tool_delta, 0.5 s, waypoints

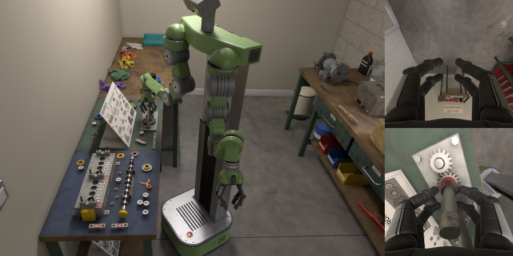R -265 1144 1780, 1 100 -1, 96 -1 -29, 39, tips 19 -27 147, 18 27 147, -18 26 146, -18 -26 147. L 189 900 751, 3 93 -37, 100 0 8, 23, tips 19 19 147, 18 -20 146, -18 -20 147, -18 20 147. Base. Camera 2023, 3 58 81, 100 -5 0

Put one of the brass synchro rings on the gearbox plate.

R500501479500500500499t500500500i500500500m500502500r500498500 L500500500t500500500i500501500m500500500r500500500 B500500500
